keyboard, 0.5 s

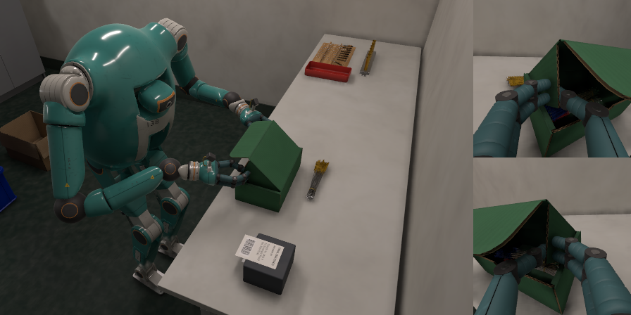R 22 774 870, 98 16 10, 8 13 -99, 1, tips 0 -11 146, 12 8 146, -12 7 146. L 120 778 1084, 61 16 -78, -77 -12 -63, 1, tips 0 9 145, 12 -10 146, -12 -10 147. Base. Camera 894, 0 63 78, 100 0 0

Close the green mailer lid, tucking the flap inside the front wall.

R> a2 f2 s3 k5 e2 j1 x1 L> d1 f2 w4 i5 q2 l3 x1
